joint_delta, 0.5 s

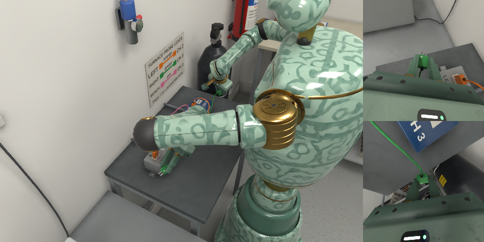R joints 72 50 -98 118 93 -121 44, 381 -291 871, 8 -42 -90, 94 -27 21, 24. L joints 86 26 -121 116 116 -144 38, 372 254 897, 21 72 -67, 90 -41 -16, 24. Torso joints 361. Base. Camera 14 775 1708, 35 -64 -68, -88 -47 -2

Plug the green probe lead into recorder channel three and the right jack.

R483581582600378643633490 L481583745488517577045476 B500500500
